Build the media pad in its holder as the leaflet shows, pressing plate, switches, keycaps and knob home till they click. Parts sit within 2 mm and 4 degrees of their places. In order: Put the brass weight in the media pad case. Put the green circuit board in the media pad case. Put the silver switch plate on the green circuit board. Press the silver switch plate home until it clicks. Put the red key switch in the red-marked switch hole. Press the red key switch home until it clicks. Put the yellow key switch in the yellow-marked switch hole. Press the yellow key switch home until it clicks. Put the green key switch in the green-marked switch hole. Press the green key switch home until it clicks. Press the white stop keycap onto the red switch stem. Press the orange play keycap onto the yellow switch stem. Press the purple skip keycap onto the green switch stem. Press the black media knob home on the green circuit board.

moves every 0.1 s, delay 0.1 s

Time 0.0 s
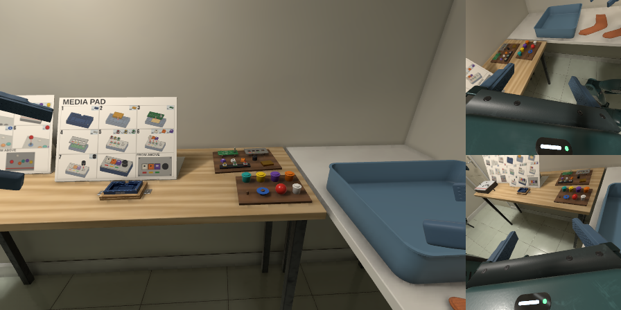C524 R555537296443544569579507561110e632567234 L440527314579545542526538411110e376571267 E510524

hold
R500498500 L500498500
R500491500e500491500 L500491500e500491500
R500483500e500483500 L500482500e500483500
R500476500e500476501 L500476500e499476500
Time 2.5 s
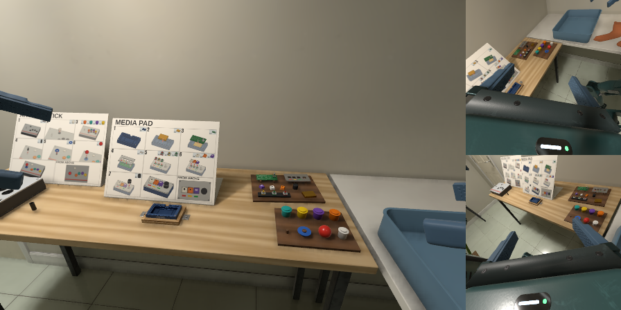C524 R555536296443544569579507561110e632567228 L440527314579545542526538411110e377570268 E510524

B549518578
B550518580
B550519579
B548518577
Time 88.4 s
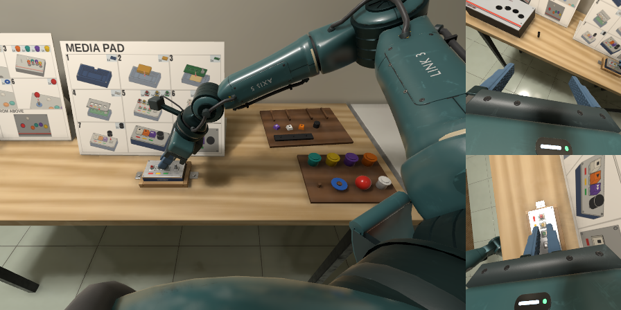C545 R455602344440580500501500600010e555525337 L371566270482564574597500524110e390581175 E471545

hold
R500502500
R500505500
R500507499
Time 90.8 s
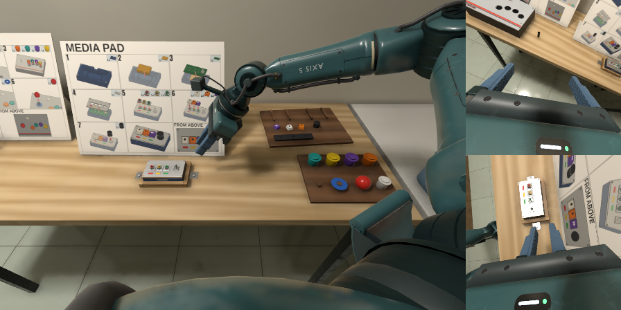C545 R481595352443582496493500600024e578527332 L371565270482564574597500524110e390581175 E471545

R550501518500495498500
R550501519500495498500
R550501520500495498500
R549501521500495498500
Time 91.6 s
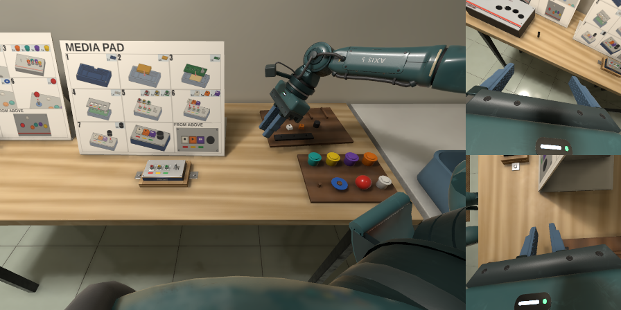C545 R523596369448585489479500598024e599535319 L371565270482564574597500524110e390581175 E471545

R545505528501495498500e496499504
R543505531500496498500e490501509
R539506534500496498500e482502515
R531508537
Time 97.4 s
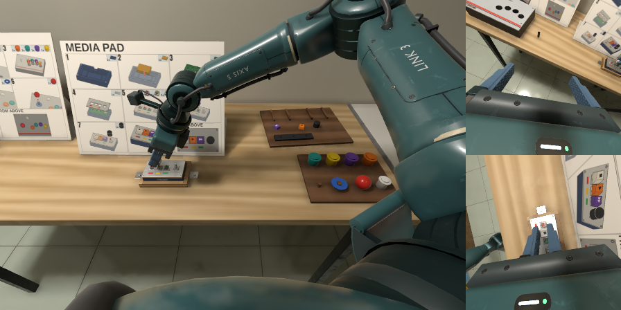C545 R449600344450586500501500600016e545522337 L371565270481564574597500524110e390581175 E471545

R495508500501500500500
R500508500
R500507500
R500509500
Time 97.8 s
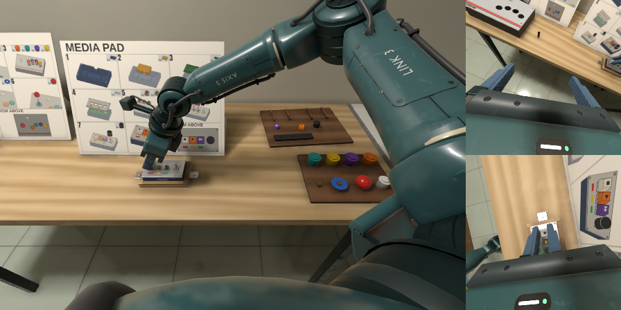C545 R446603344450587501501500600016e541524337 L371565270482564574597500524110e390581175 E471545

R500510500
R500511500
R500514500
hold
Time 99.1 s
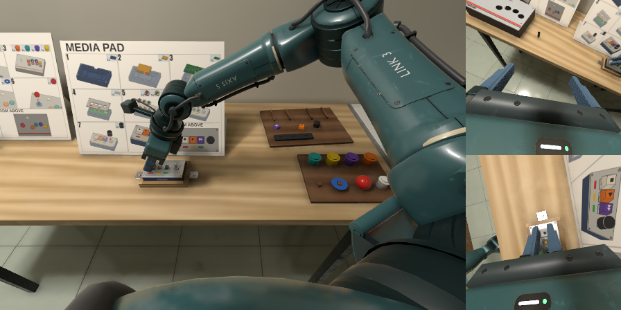C545 R446604344450587501501500600016e541524337 L371565270482564574597500524110e390581175 E471545

hold
hold
R500498500
R500491500
R503484501
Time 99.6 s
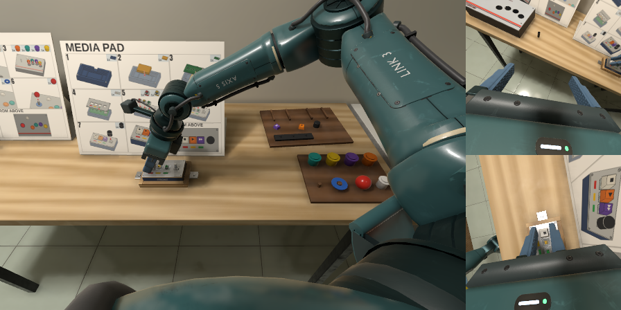C545 R446604344450587501501500600024e541524337 L371565270482564574597500524110e390581175 E471545

R517482506500501501500
R532484511500502502500
R545489514500503503500e548495497
R550494516500503504500e553500494
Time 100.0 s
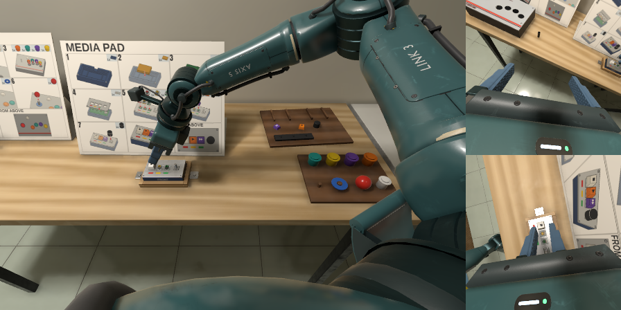C545 R453597346449586502502499600024e550521337 L371565270482564574597500524110e390581175 E471545

R552497517500503504500
R551499517499503503500
R551499517500504503500e554520485
R551499517500504503500
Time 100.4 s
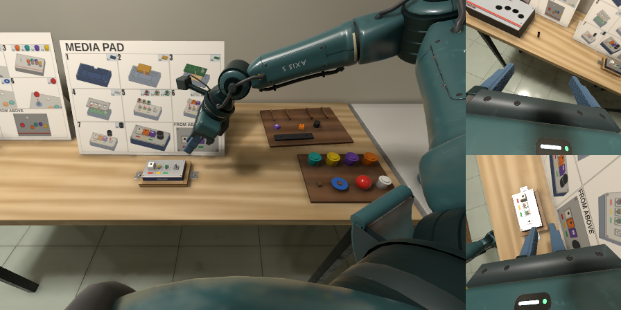C545 R474595354444583504507500600024e573523333 L371565270482564574597500524110e390581175 E471545

R552500518500503503500
R551500519500503503500
R551501519500503503500
R551501519500503504500
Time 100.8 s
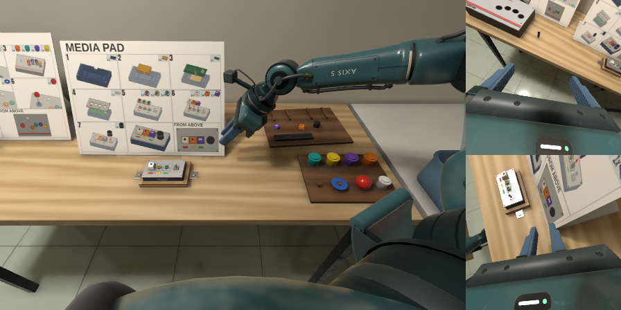C545 R499595362440580508513500599024e597533321 L371565270482564574597500524110e390581175 E471545

R551501519500504504500
R551501520501504503500
R550502520501503503500
R550502521501503503500
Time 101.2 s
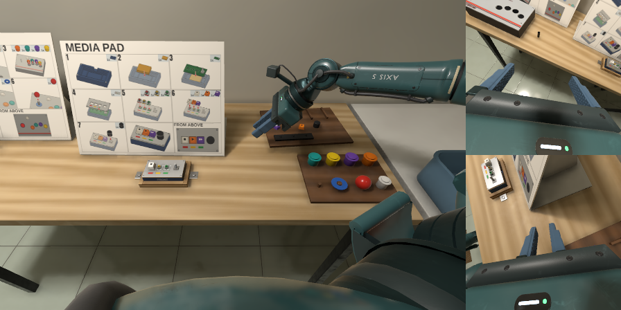C545 R518595369437576511517500598024e606537313 L371565270482564574597500524110e390581175 E471545

R550503522500503503500
R550503523500503503500
R549505524501504503500
R548506526501504503500
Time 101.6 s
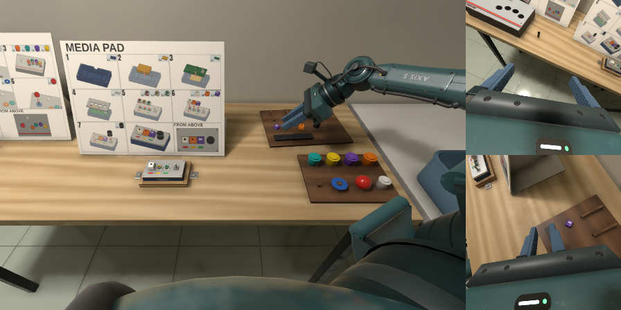C545 R539596379433573515522500598024e611540306 L371565270482564574597500524110e390581175 E471545

R544509529501503503500
R536512530501502502500e488498518
R521515520e488498517
R507515509e492500511
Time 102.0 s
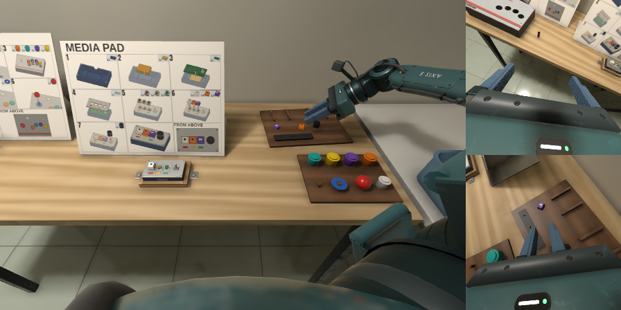C545 R557600390431570519526500597024e609540309 L371566270482564574597500524110e390581175 E471545

R501511501e497502505
Re500501501
hold
hold
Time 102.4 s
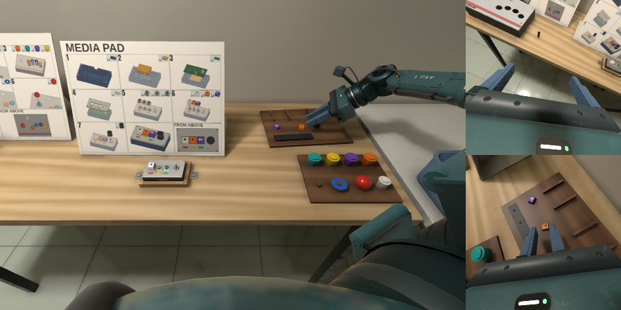C545 R559604393431570519526499596024e607540312 L371565270482564574597500524110e390581175 E471545

R494502503
R489504505
R489508504
R492510503
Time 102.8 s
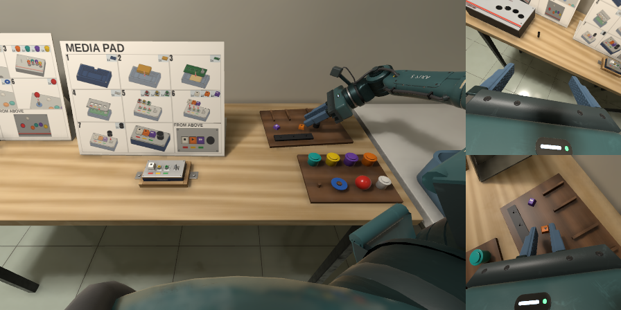C545 R557605394431570519526499596024e606540313 L371565270482564574597500524110e390581175 E471545

R495511502
R496511501
R498509501
R500506500
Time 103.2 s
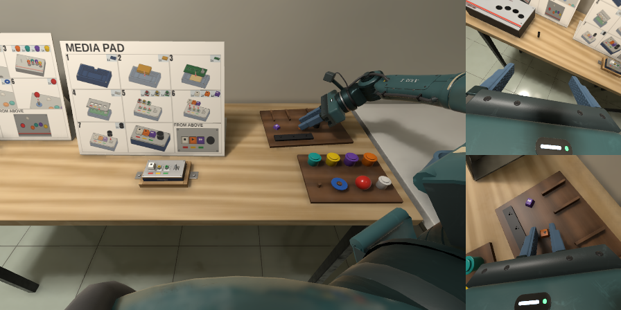C545 R554610395431570519526500596024e603542316 L371565270482564574597500524110e390581175 E471545

hold
R500504500499501500500
hold
hold
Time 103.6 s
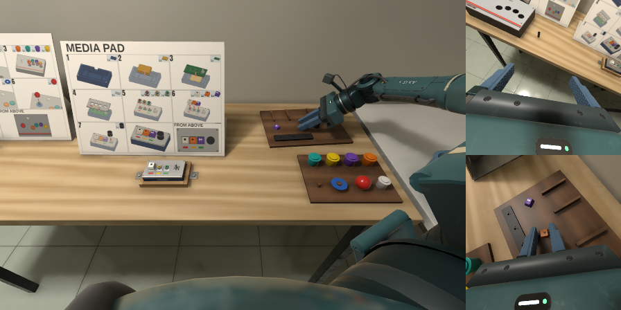C545 R554610395431569520527500596024e603542316 L371566270482564574597500524110e390581175 E471545

R501504500500500499476
hold
hold
hold
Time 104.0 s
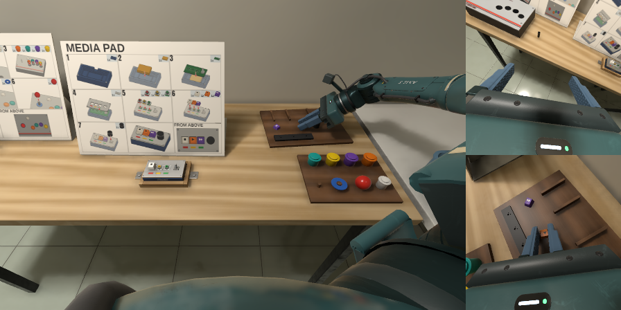C545 R554610395431569520527500596017e603542316 L371566270482564574597500524110e390581175 E471545

R500502500
R500496500
R499487498
R492477489500499500500
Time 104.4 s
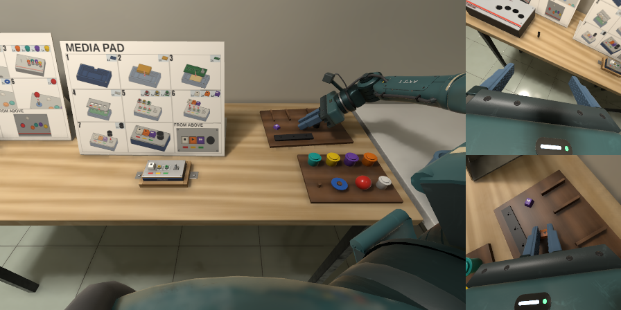C545 R554609395431570520527500596016e603541316 L371565270482564574597500524110e390581174 E471545

R483473479500498500500
R471477474500498500500
R461484473500497501500
R456490473500496501500
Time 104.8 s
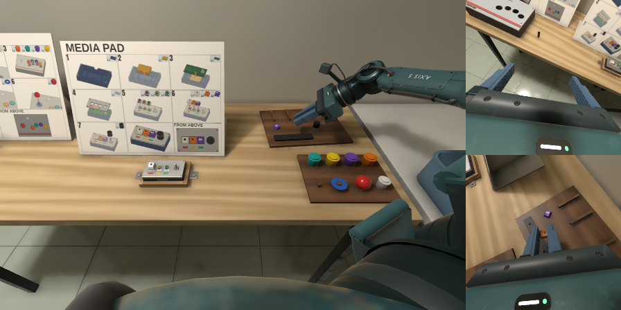C545 R543599385431570518524499597016e610540308 L371565270481564574597500524110e390581175 E471545

R454492475500496500500
R453493476500497500500
R453494477500497500500e492493510 Le500501500
R453496477499496501500
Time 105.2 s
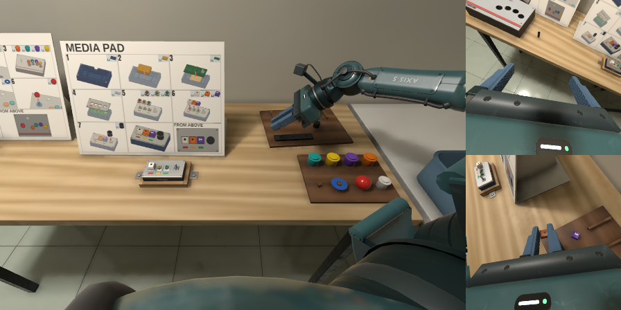C545 R523596374430570514520500598016e608538310 L371565270481564574597500524110e390581175 E471545

R452495478500496501500
R453498478500496500500
R452497479500497500500
R452498480500497500500
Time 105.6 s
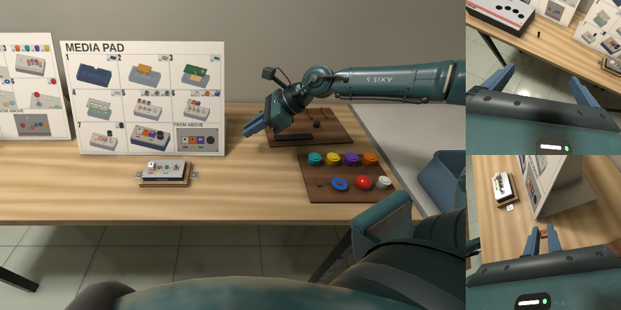C545 R506594366429570511515500599016e603536315 L371565270481564574597500524110e390581175 E471545

R452498480500496500500
R452498480500496501500
R452499480500497501500
R451500480500497500500
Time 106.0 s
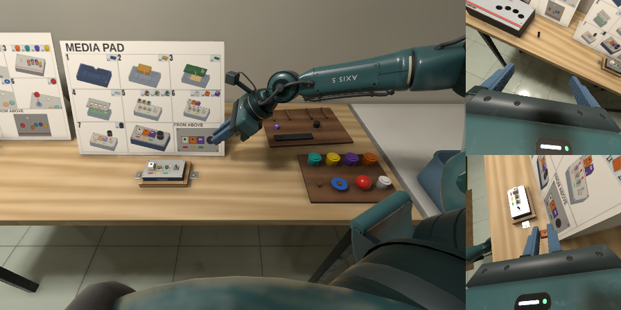C545 R485593357428570507509500600016e592532325 L371565270481564574597500524110e390581175 E471545

R451499481500496500500
R452499482500496500500
R452501482500497501500e454486514
R454504482501497501500
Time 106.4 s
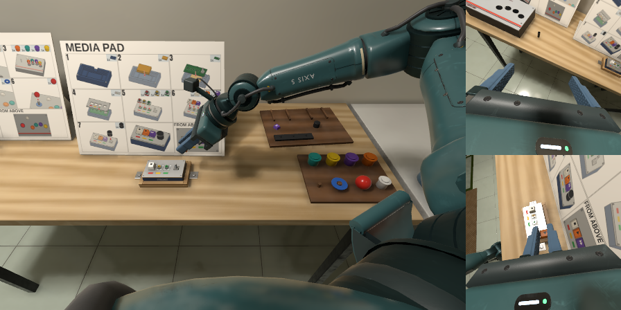C545 R465593349429570503504500600016e575527333 L371565270481564574597500524110e390581175 E471545

R460507485501497500500
R476511491500498500500
R492514497
R500510500
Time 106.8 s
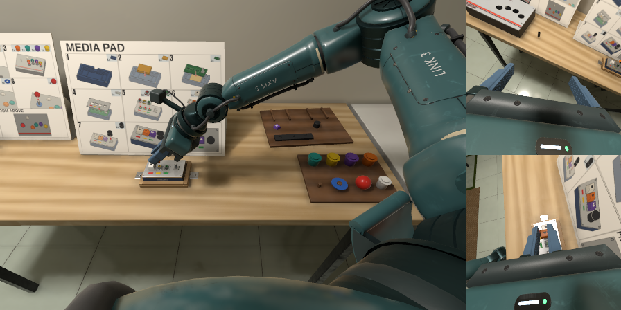C545 R451597344428570501501500600016e557525337 L371565270481564574597500524110e390581175 E471545

R501504500
hold
hold
R499502501
R498504501
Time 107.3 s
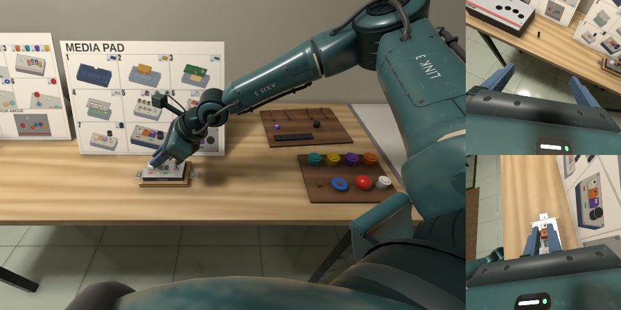C545 R451599344428569501501500600016e556526337 L371565270482564574597500524110e390581175 E471545

R499507500500499500500
R500508500
R500508501
R500508501
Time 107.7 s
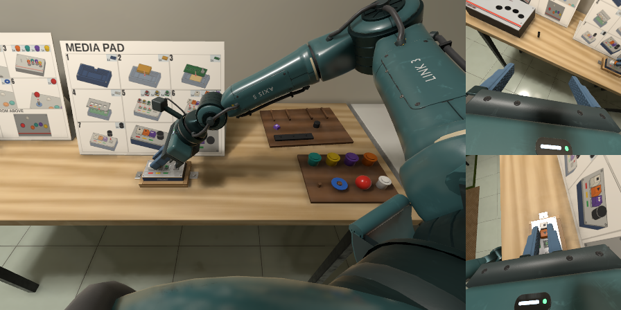C545 R450602344428569500500500600016e556528337 L371565270482564574597500524110e390581175 E471545

R500509500
R500510500
R500511500e500508501
R500514500e500511501
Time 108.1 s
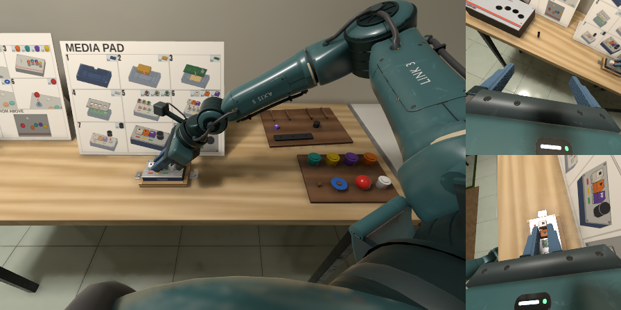C545 R450604344427569500500500600016e555529338 L371565270481564574597500524110e390581175 E471545

Re499509501
R500512500
R500506500
R500500500
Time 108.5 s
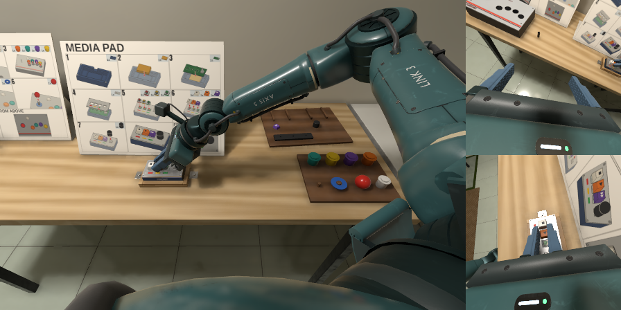C545 R450604345427568500500499600016e556531338 L371565270481564574597500524110e390581175 E471545

R499498500
hold
hold
hold
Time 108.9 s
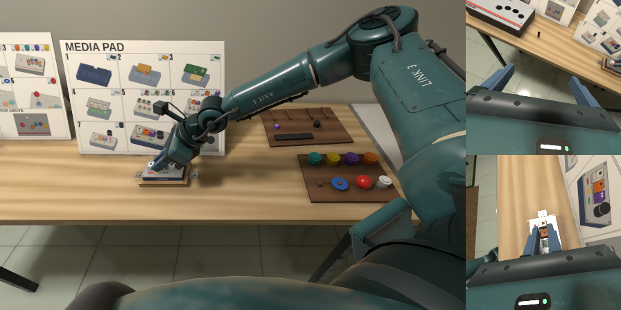C545 R450603344428570500500500600016e556530338 L371565270482564574597500524110e390581175 E471545

R500500500500500500510
R500500500500500500508
hold
hold
